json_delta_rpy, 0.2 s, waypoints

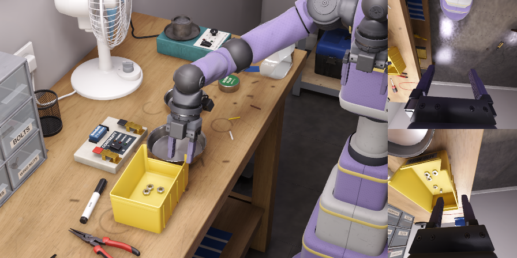R 429 -362 128, 32 2 -95, -1 100 2, 35. L 277 -20 325, 0 0 -100, 0 100 0, 68. Camera 1372 116 1072, -70 -33 -64, -42 91 -1

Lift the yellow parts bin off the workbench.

{"right": {"position": {"x": -2.5, "y": 2.5, "z": -23.9}, "rotation": {"roll": -2.1, "pitch": 3.4, "yaw": 4.0}, "grip": 0.59}, "left": {"position": {"x": -0.1, "y": 0.0, "z": 0.0}, "rotation": {"roll": -0.1, "pitch": 0.0, "yaw": 0.0}}}
